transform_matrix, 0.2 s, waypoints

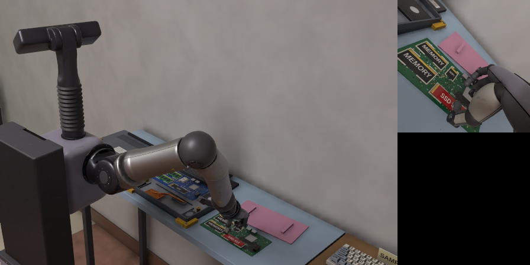R 385 -343 40, 1 10 -99, 100 -8 0, 20, tips 13 17 90, 14 63 92, 5 36 62, -8 33 55. Base. Camera -699 -1060 991, 70 57 -43, 64 -77 3
matrix: 0.083 0.996 0.013 0.385 0.991 -0.084 0.102 -0.343 0.103 0.004 -0.995 0.040; gripper: 0.020; thumb: 0.013 0.017 0.090; index: 0.014 0.063 0.092; middle: 0.005 0.036 0.062; ring: -0.008 0.033 0.055
base: 0.000 0.000 0.000

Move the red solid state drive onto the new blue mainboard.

matrix: 0.086 0.996 0.010 0.383 0.992 -0.086 0.097 -0.347 0.098 0.001 -0.995 0.040; gripper: 0.021; thumb: 0.013 0.018 0.090
